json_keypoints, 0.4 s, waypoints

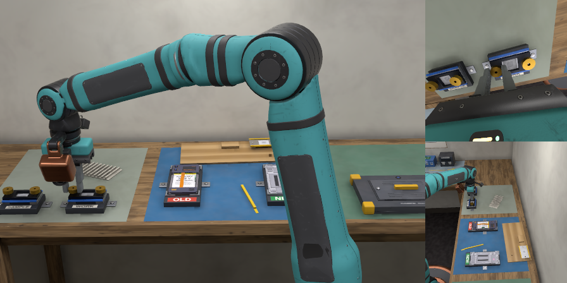R 603 374 51, 0 0 -100, -51 -86 0, 24. Camera -651 640 696, 81 -42 -40, -47 -88 -2
{"arm": {"points": [603.5, 374.0, 170.6, 614.4, 392.6, 50.6, 592.0, 355.1, 50.7]}}

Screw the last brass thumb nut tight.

{"arm": {"points": [602.7, 374.4, 170.1, 622.9, 372.8, 50.2, 584.1, 374.8, 49.9]}}
